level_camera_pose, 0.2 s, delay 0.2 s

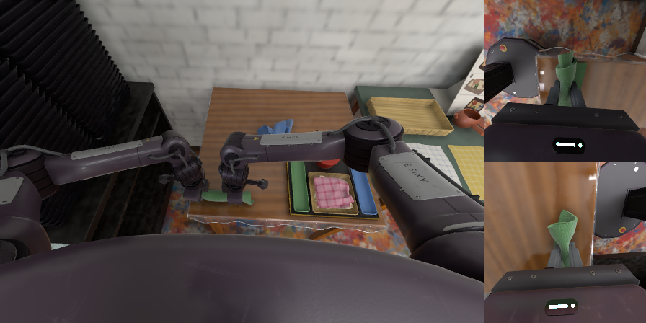R -21 686 243, 0 100 0, -5 0 -100, 14. L -156 686 250, 0 100 0, 8 0 100, 20. Base. Head 3 60. Camera 1432, 0 87 50, 100 0 0
R495672311500600500495500400014 L461672313500600500508500600020 B500500500 E500500

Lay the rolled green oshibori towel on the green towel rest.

R498660316500600500510500400013 L465660313500600500491500600017
